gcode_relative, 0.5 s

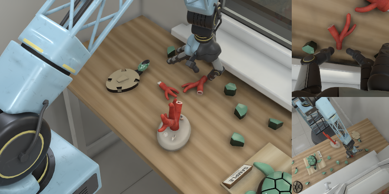R 823 36 51, 21 2 -98, -3 100 1, 36, tips 0 -31 176, 30 123 159, 0 28 178, -30 123 159. Base. Camera -104 -457 945, 55 45 -71, 64 -77 1

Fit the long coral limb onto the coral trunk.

G91 G1 X2.1 Y-2.6 Z-10.2 A-0.1 B0.7 C0.0 S36.0
